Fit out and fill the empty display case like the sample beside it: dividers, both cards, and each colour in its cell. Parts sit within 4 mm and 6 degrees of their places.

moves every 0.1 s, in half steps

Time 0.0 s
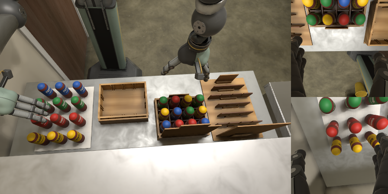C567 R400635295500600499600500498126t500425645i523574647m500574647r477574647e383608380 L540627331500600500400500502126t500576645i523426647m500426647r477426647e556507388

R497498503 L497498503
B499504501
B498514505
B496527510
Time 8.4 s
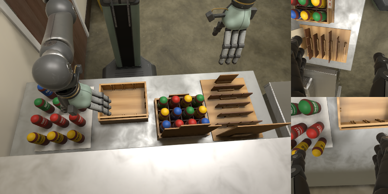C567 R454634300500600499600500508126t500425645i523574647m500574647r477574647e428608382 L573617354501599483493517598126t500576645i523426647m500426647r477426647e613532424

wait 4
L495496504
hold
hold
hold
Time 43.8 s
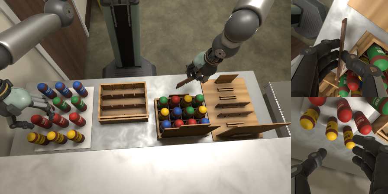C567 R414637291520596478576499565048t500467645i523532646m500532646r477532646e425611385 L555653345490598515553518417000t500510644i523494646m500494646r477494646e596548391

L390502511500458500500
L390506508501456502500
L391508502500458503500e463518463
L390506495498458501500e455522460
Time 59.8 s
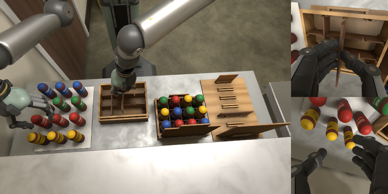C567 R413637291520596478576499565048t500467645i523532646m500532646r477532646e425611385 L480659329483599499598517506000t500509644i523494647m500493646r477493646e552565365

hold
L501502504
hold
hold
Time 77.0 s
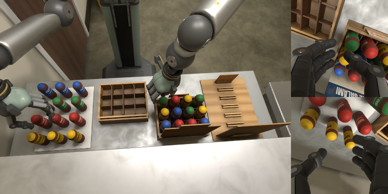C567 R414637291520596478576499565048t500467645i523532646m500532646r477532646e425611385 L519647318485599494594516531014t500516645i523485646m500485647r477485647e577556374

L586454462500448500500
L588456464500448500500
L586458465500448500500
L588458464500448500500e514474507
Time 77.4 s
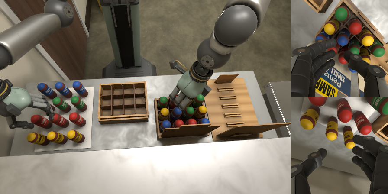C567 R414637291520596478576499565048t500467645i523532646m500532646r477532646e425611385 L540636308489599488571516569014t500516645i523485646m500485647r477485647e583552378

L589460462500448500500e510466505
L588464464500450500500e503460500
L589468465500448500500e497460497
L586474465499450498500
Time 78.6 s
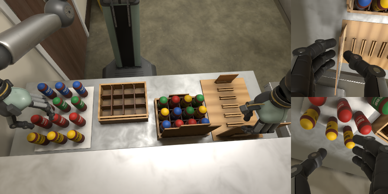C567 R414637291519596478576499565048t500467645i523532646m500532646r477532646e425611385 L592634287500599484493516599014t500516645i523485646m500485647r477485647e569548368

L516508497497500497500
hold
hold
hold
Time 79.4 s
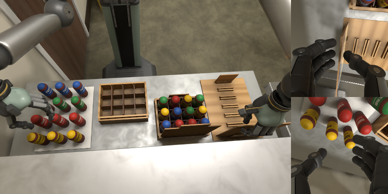C567 R414637290520596478576499565048t500467645i523532646m500532646r477532646e425611385 L594640286501599483493517598014t500516645i523485646m500485647r477485647e565551367

L496524511e493518498
L497512508
hold
hold
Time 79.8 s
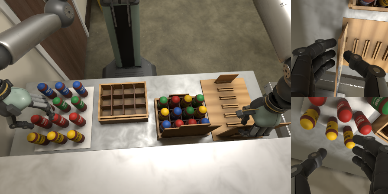C567 R414637291520596478576499565048t500467645i523532646m500532646r477532646e425611385 L594643287501599483493517598014t500516645i523485646m500485647r477485647e564553367

hold
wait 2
Lt500497500i500503500m500504500r500504500
L497498508t500496500i500504500m500505500r500505500
Lt500496500i500504500m500505500r500505500
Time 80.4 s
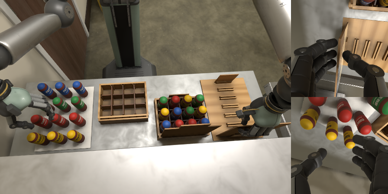C567 R414637291520596478576499565048t500467645i523532646m500532646r477532646e425611385 L594643287501599483493517598008t500514645i523488646m500488647r477488647e564554367

L494498508t500496500i500504500m500506500r500505500
Lt500496500i500504500m500506500r500505500
Lt500496500i500504500m500506500r500505500
Lt500501500i500505500m500501499
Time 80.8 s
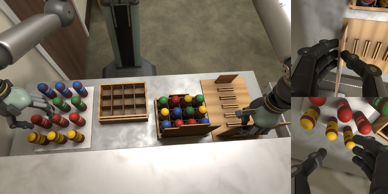C567 R414637291520596478576499565048t500467645i523532646m500532646r477532646e425611385 L594643286501599483493517598001t500511645i523492647m500493648r477493647e564554367

Lt500496498i500502499m500504498r500503498
Lt500486493i500506497m500508496r500508496
L497498508t500476487i500510495m500513494r500512494
Lt500474485i500511494m500514493r500513493
hold
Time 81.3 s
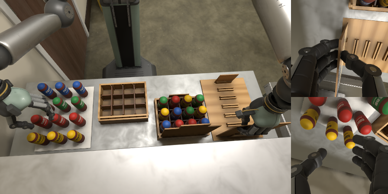C567 R414637290520596478576499565048t500467645i523532646m500532646r477532646e425611385 L594643286501599483493517598000t500509644i523493646m500494646r477494646e564554367

Lt500476486i500512494r500514493
L497492508
L497478508
L497460508
L495440510
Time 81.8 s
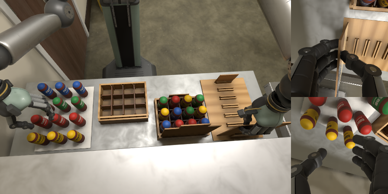C567 R414637290520596479576499565048t500467645i523532646m500532646r477532646e425611385 L594639286501599483493517598000t500509644i523493646m500494646r477494646e566551367

L495426510
L492414512
L486406515
L473408521
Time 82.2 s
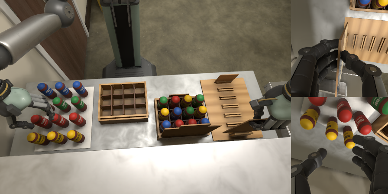C567 R414637291520596479576499565048t500467645i523532646m500532646r477532646e425611385 L593622287501598483493517598000t500509644i523493646m500494646r477494646e573540371

L456416528500500497500e539442530
L438426535e533430532
L423436540e519434525
L409452539502500499500e503444516
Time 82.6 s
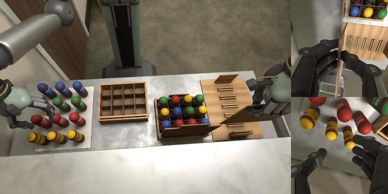C567 R414637291520596478576499565048t500467645i523532646m500532646r477532646e425611385 L581606293502598483493518598000t500509644i523493646m500494646r477494646e583525379

L398464533e490458504
L393476524502502499500e474464491
L390482516e463470482
L388488515500500497500
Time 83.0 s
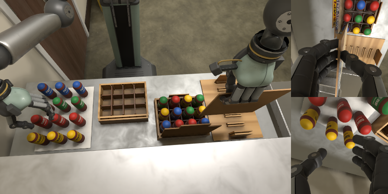C567 R414637291520596479576499565048t500467645i523532646m500532646r477532646e425611385 L559600298504598483494517598000t500509644i523493646m500494646r477494646e580516380

L389494512e448484471
L389496509e438478469
L387498508502502499500
L390502508
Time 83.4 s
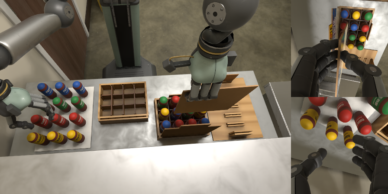C567 R414637291520596478576499565048t500467645i523532646m500532646r477532646e425611385 L535600300505598483494517598000t500509644i523493646m500494646r477494646e568513374

L392504507
L392506507499500498500e423504466
L392508507500500497500e416504470
L392512509500500497500e411510471
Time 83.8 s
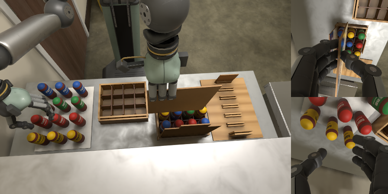C567 R414637290520596479576499565048t500467645i523532646m500532646r477532646e425611385 L512601300507598484495517598000t500509644i523493646m500494646r477494646e553513367

L392516509e411516474
L393520508e409518478
L396526508
L401534512
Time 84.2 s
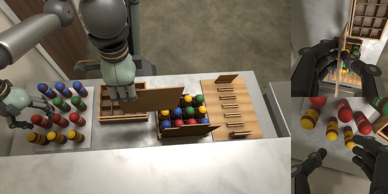C567 R413637291520596478576499565048t500467645i523532646m500532646r477532646e425611385 L491605301508598484495517598000t500509644i523493646m500494646r477494646e534517362

L404542512
L414550511
L427556511
L451556508
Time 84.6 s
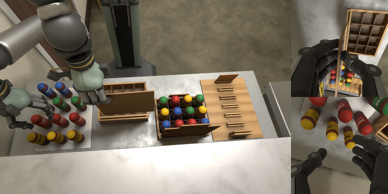C567 R413637291520596479576499565048t500467645i523532646m500532646r477532646e425611385 L469617303508598484495517598000t500509644i523493646m500494646r477494646e517526361

L471554507
L488544505
L498528504
L501514504
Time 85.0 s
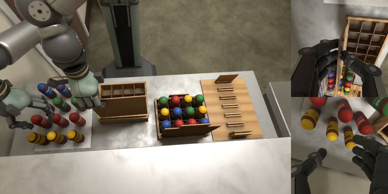C567 R413637290520596479576499565048t500467645i523532646m500532646r477532646e425611385 L464627303508598484495517598000t500509644i523493646m500494646r477494646e512533361

hold
L503498503
hold
hold
hold
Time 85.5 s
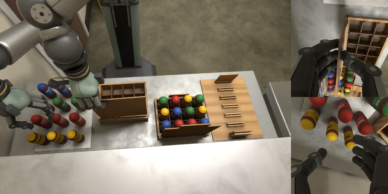C567 R413637291520596478576499565048t500467645i523532646m500532646r477532646e425611385 L464628303508598483495517598000t500509644i523493646m500494646r477494646e512533360

L505498503
L507498505
hold
hold
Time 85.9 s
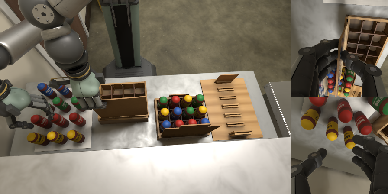C567 R413637290520596478576499565048t500467645i523532646m500532646r477532646e425611385 L465628303508598483495517598000t500509644i523493646m500494646r477494646e513533360

hold
L502498499502500496500
L500500494
L499500496
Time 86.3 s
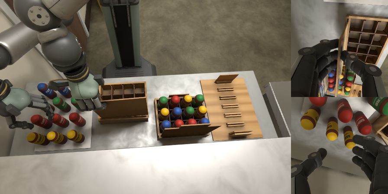C567 R413637290520596478576499565048t500467645i523532646m500532646r477532646e425611385 L465628302509598484495516599000t500509644i523493646m500494646r477494646e510534361

hold
hold
hold
L502498506
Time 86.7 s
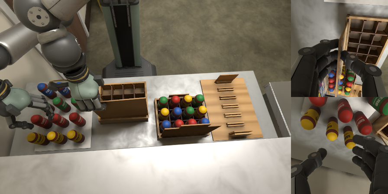C567 R413637291520596478576499565048t500467645i523532646m500532646r477532646e425611385 L465628302509598484495516599000t500509644i523493646m500494646r477494646e509534361

L501500504
L501502504
hold
L504502505
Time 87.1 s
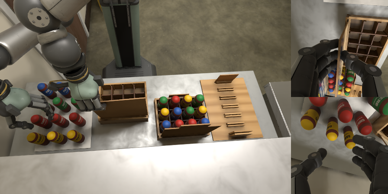C567 R413637290520596479576499565048t500467645i523532646m500532646r477532646e425611385 L464629302509598484495516599000t500509644i523493646m500494646r477494646e509534361

L504504505
L504506505
L503508503
hold
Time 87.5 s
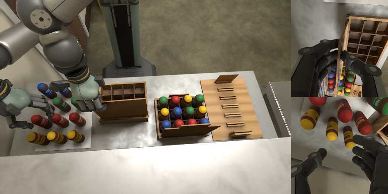C567 R413637291520596478576499565048t500467645i523532646m500532646r477532646e425611385 L465630302509598484495517598000t500509644i523494646m500494646r477494646e509535361

L501506504502500499500
hold
hold
L501500504
L501494504
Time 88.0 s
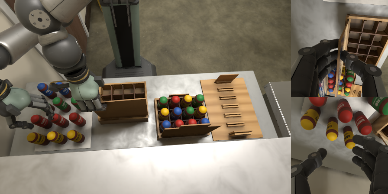C567 R413637291520596478576499565048t500467645i523532646m500532646r477532646e425611385 L464630302510598484495516599000t500509644i523493646m500494646r477494646e508535361

L501492504
L501490504
hold
L504494505
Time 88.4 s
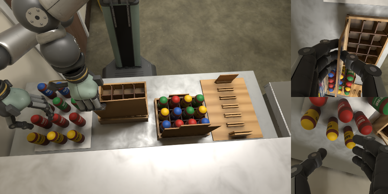C567 R413637290520596478576499565048t500467645i523532646m500532646r477532646e425611385 L464628302510598485495516599000t500509644i523493646m500494646r477494646e509534361

hold
hold
L504498502
L503500500
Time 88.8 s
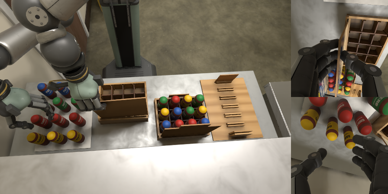C567 R413637291520596479576499565048t500467645i523532646m500532646r477532646e425611385 L464628302510598485495516599000t500509644i523493646m500494646r477494646e509534361

hold
L503500503
L503500503
L503502503
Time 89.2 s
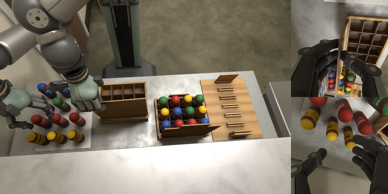C567 R413637291520596478576499565048t500467645i523532646m500532646r477532646e425611385 L464629301510598485495516599000t500509644i523493646m500494646r477494646e508535361

L503504503
L503504503
L503504503
L502504506
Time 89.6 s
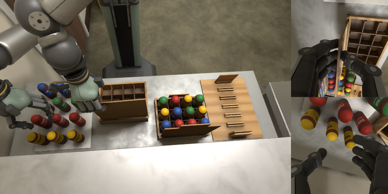C567 R413637290520596478576499565048t500467645i523532646m500532646r477532646e425611385 L464630301510598485495516599000t500509644i523493646m500494646r477494646e508536361

L502504506
hold
L503498503
hold
hold
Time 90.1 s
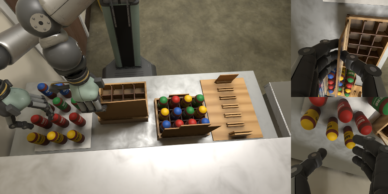C567 R413637290520596478576499565048t500467645i523532646m500532646r477532646e425611385 L464631301510598485495516599000t500509644i523493646m500494646r477494646e508536361

L495498504
L490498504
L490500504500500503500
L495502504
